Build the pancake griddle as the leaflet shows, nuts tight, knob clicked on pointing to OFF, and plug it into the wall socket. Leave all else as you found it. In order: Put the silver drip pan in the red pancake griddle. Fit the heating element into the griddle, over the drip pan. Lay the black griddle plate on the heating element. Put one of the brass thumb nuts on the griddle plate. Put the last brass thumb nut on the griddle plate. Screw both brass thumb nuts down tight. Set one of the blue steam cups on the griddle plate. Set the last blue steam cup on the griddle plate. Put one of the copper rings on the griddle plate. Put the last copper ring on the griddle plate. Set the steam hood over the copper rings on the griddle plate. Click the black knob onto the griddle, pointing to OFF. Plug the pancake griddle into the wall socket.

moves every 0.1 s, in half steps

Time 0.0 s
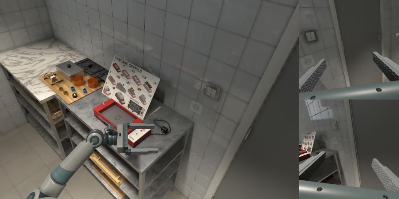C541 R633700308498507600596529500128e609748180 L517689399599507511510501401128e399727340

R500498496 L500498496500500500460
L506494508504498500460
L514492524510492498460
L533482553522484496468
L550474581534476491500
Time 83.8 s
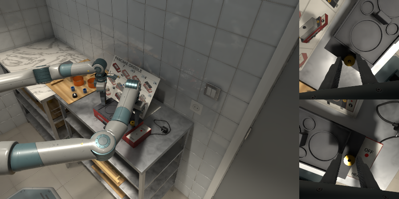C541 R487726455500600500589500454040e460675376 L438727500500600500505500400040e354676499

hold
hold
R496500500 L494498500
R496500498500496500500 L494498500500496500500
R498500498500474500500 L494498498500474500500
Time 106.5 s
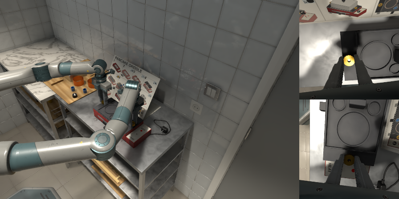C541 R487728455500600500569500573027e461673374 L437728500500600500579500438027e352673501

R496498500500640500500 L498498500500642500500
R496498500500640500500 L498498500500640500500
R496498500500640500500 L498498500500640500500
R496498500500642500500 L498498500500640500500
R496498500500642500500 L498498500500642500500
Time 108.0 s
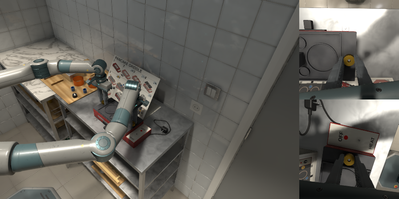C541 R487728455500600500430500429027e460678376 L437728500500600500422500563027e352668502

R498498500500640500500 L496498498500640500500
R498498500500624500500 L496498500500624500500
R498498500500602500500 L496498500500602500500
R498498500500564500500 L496498500500566500500
R498498500500534500500
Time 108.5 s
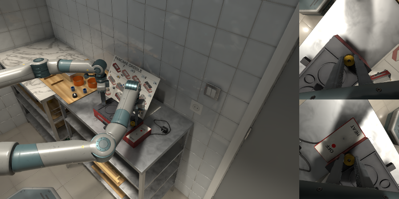C541 R487728455500600500400500495027e459680377 L437728500500600500487500599027e352667502

hold
hold
hold
hold
R498498500500472500513 L496498500500472500513
R498498500500440500500 L496498500500442500500
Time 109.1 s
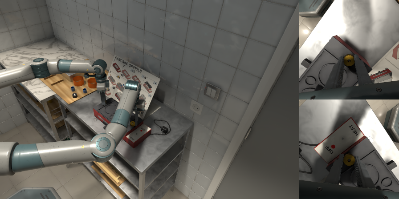C541 R487728455500600500400500498030e459680377 L437728500500600500489500599027e352667502

R496498498500404500500 L496498500500406500500
R496496498500380500500 L496498498500382500500e508512490
R496496498500366500500 L496498498500368500500
R496496500500362500500 L496498498500362500500
R496496500502360500500 L496498500500360500500
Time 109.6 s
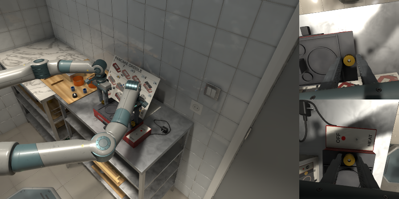C541 R487728455500600500435500424040e460678376 L437728500500600500419500558040e352669502

R496498500502360500500 L496498500500358500500
R496498500502358500500 L496498500500358500500
R498496500500358498500 L496498498500358500500
R498496498500358498500 L496498498500358500500
R496496498500360500500 L496498498500358500500
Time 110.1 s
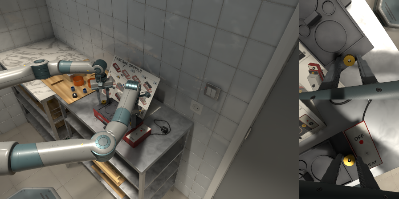C541 R487728455500600500531500405040e460676375 L437728500500600500408500461040e352669501

R496498498500360500500 L496498500500358500500e506514490
R496498500500358500500 L496496500500360500500
R498498500500358500500 L496498500502360500500
R496498500500358500500 L496498498502360500500
R496496500500360500500 L496498498502358500500
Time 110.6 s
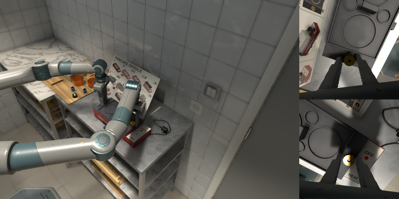C541 R487728455500600500597500476040e460674375 L437728500499600500485500401040e352671501

R496496500500360500500 L496498498500358500500
R496496500500358500500 L496498498500358498500
R496498500500358500500 L496498500500358500500
R498498500500358500500 L496498500500358500500
R498498500500358500500 L496498500500358500500
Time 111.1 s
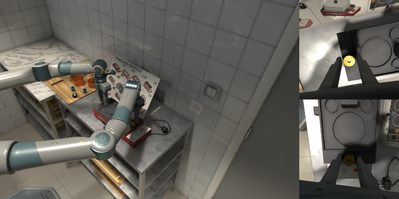C541 R487728455500600500571500571040e461672375 L437728500500600500577500436040e353673501

R498498498500358500500 L496498498500360500500e508514490
R496496498500360500500 L496498498502360500500
R496496500500360500500 L496498498500358500500
R492496502500358500500 L496498498500358500500
R484496502500356502500 L494496500500358500500
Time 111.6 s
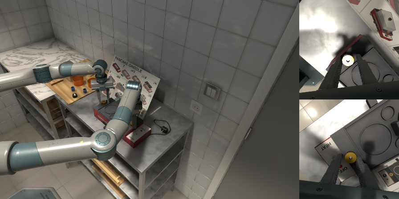C541 R488728455500600500478500598040e461671374 L438728500500600500595500532040e353675500

R486496500500358500500 L492496502500362500500
R496496500500376500500 L496498500500376500500
R500500500500402500482 L498500498500404500482
R500500500500462500500 L498500498500462500500
R496498500500524500500 L496498500500524500500
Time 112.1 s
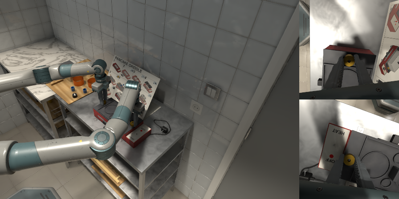C541 R487728455500600500415500552028e461670374 L437728500500600500544500590028e353677500

R496498500500580500500 L496498500500580500500e508496492
R496498500500614500500 L496498500500614500500
R496498498500632500500 L498498500500632500500
R496498500500640500500 L498498500500638500500
R496498500500642500500 L496498498500640500500
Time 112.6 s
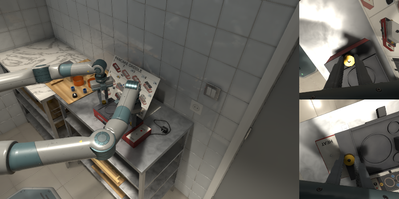C541 R487728455500600500474500596027e461671374 L437728500500600500593500536027e353676500

R496498500500642500500 L496498500500642500500
R496498500500640500500 L496498498500642500500
R496498500500640502500 L496498498500642500500
R496498500500640502500 L496498498500642500500
R496498500500642500500 L496498498500642500500
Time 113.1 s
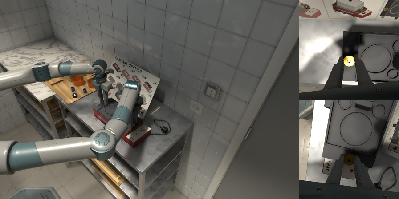C541 R487728455500600500560500580027e461672374 L437728500500600500585500447027e353673501

R496498500500642500500 L496498498500642500500
R496498500500642500500 L496498500500642500500
R496498500500642500500 L496498500500642500500e504498494
R496498500500642500500 L496498500500640500500
R496498500500642500500 L496498500500640500500
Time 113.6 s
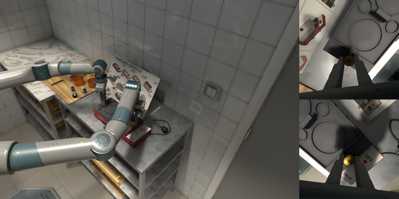C541 R487728455500600500599500490027e460674375 L437728500500600500499500400027e352671501

R498498500500642500500 L496498500500640500500
R498498500500640500500 L496498500500642500500
R498498500500640500500 L496498500500642500500
R498498500500642500500 L496498500500642500500
R498498500500642500500 L496498500500642500500
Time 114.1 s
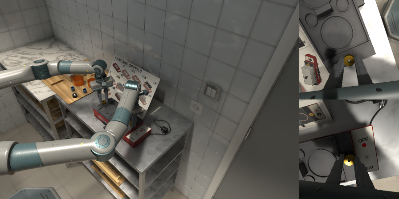C541 R487728455500600500544500410027e460676375 L437728500500600500414500448027e352670502

R498498500500642500500 L496498500500642500500
R498498500500642500500 L496498500500642500500
R498498500500644500500 L496498500500640500500
R496498500500472500500 L496498500500472500500
hold
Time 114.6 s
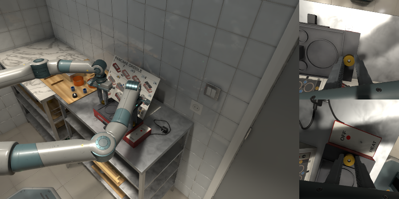C541 R487728455500600500449500414029e460677376 L437728500500600500410500543027e351668502

R496498500500404500493
hold
hold
R496498500500496500490 L496498500500496500490
hold
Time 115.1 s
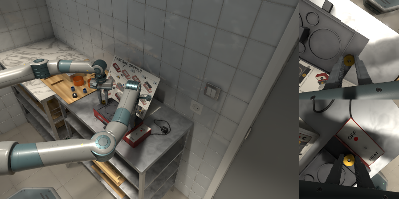C541 R487728455499600500487500401028e460676375 L437728500500600500400500505027e352668502

hold
hold
R496498500500504500500 L496498500500504500500
R496498500500518500500 L496498500500518500500
R496498500500532500500 L496498500500532500500
R496498500500540500500 L496498500500540500500
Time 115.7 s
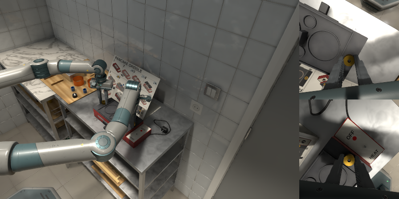C541 R487728455499600500477500403028e460677375 L437728500500600500401500515027e352668502

R496498500500536500500 L496498500500536500500
L496498500500526500500
R496498500500512500500
hold
hold
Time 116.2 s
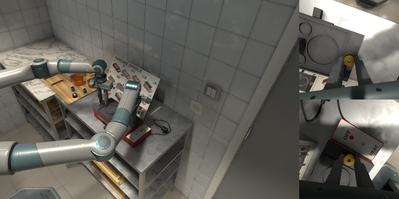C541 R487728455499600500464500407028e460677376 L437728500500600500404500528027e352668502

hold
R496498500500516500500 L496498500500518498500
R496498500500530500500 L496498500500532498500
R496498500500538500500 L496498500500542498500
R496498500500536500500 L496498500500540500500
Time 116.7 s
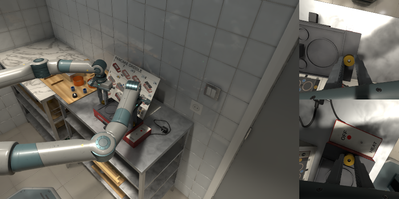C541 R487728455499600500450500413027e460677376 L437728500500600500409500542027e351668502

R496498500500526500500 L496498498500530500500
hold
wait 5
L496498496
hold
hold
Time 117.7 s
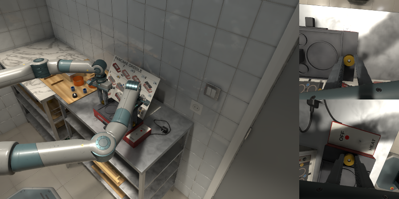C541 R487728455499600500443500418027e460677376 L437728500500600500413500549027e351668502

R496498500500516500500
R496498500500532500500
R496498500500542500500
R496498500500540500500
R496498500500528500500
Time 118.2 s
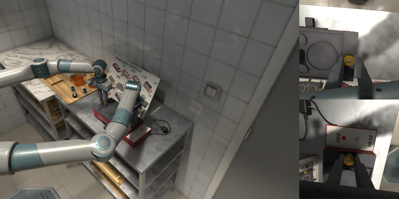C541 R487728455499600500428500431027e460678376 L437728500500600500413500550027e351668502

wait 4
L496498500500500500500
hold
hold
hold
R498498498500504500515 L496498498500500500515
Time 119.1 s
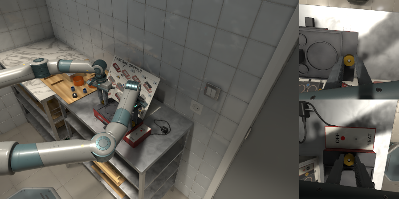C541 R487728455499600500426500433027e460678376 L437728500500600500413500550027e352668502

hold
hold
R496496500
R496496500500490500500 L496498500500494498500
R496496500500464498500 L496498498500472498500
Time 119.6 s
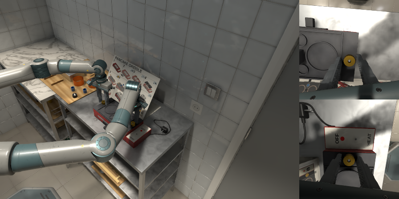C541 R487728455499600500425500434042e460678376 L437728500500600500413500549042e352668502

R496496500500432498500 L494498498500444500500
R496496500500398500500 L496498496500412500500
R498496500500376500500 L496498498500392500500
R498498500500362500500 L496498498500380498500
R498498500502358500500 L496498500500376498500
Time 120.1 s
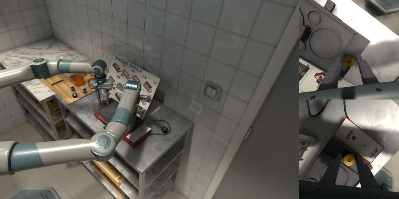C541 R487728455499600500485500401042e460676376 L437728500500600500400500492042e351668502

R496498500502356500500 L496498500500376500500
R496498498502362500500 L496498500500382500500
R496498498500380500500 L496498498500396500500
R496492498500408500500 L496492498500418498500
R496480500500444500500 L496480500500450498500
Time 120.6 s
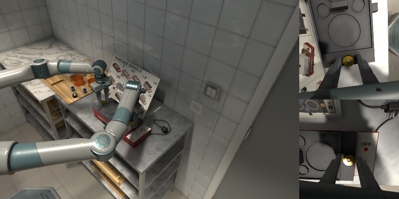C541 R487728455499600500566501425042e460675375 L437728500500600501433500426042e352669502

R492462506502472498500 L492458504500474498500
R484442518506486496500 L484432508496484496500
R473434541510486492500 L472412515494482490500
R455440567516482488500 L456404525490474484500e443478559
R438452591520476484506 L441406537490466480506
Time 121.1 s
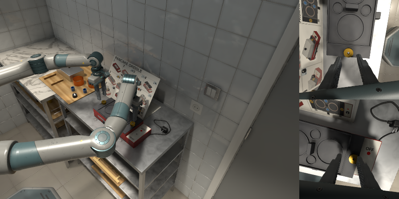C541 R485720459502600504581501441042e460670377 L435717501504600499450501413042e346663508

R426468607524472484500 L427416547488460476500
R420480614526470483500 L419430554490458476500
R420490614528472485500 L411446560489458474500
R416494614528472485500 L405464562491460474500
R414496612528472487500 L401484566491460474500
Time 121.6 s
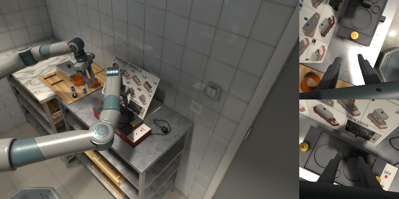C541 R468714483511596524591499459048e458671385 L418701513524597496480501402048e322664527

R410498612528472489500 L399500568493460474500
R410500610528474489500 L401516568495458474500
R408504608528474491500 L403528568497458474500
R406504606528474491500 L405538566499458474500
R406506602526474493500 L407546566501458474500
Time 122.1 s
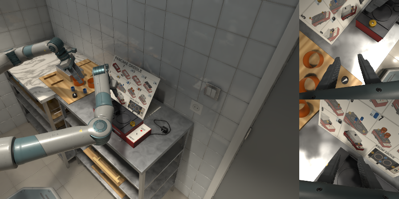C541 R452715505512590542597498476048e453676395 L400704526541591502507499400048e290674538

R404508598526474495500 L411554564503458474500
R400510596526474495500 L413558564505460474500
R396510594526476497500 L417564562507460474500
R394514588526476497500 L419568560509460474500
R394514582526478497500 L421570558509460474500
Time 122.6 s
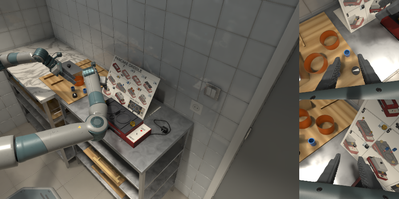C541 R429717528505579561600497495048e446683406 L380717542556580522539498408048e261686538

R399516570524480500500 L429566551510462478500
R417512554520484500500 L443554541510470482500
R441508535514488500500 L461538527508478488500
R468504517 L480520512
L492508502
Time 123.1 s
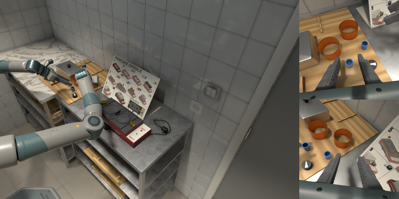C541 R413720539499572570600496506048e441690413 L369728550559571537556497417048e245694534

hold
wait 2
R500496498
hold
L504498498
hold
